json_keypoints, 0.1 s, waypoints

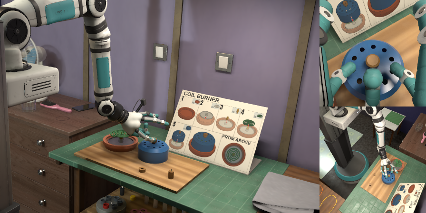R 664 -174 124, 64 -54 -55, -72 -16 -68, 83, tips 0 -90 147, 86 -28 147, 22 30 147, 13 -17 93, -35 -11 147. Camera -657 -825 693, 87 41 -29, 44 -89 7
{"arm": {"points": [587.6, -109.1, 190.3, 701.3, -165.3, 159.1, 627.3, -181.8, 89.2], "thumb": [0.0, -90.1, 146.5], "index": [85.5, -27.8, 146.7], "middle": [21.5, 30.2, 146.9], "ring": [12.7, -17.4, 93.1], "little": [-34.6, -11.4, 147.2]}}

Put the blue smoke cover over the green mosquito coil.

{"arm": {"points": [596.1, -116.9, 170.7, 709.9, -172.9, 139.6, 635.7, -189.4, 69.5], "thumb": [0.0, -89.8, 146.7], "index": [85.5, -27.9, 146.7], "middle": [21.7, 30.2, 147.0], "ring": [12.7, -17.4, 92.9], "little": [-34.5, -11.4, 147.2]}}
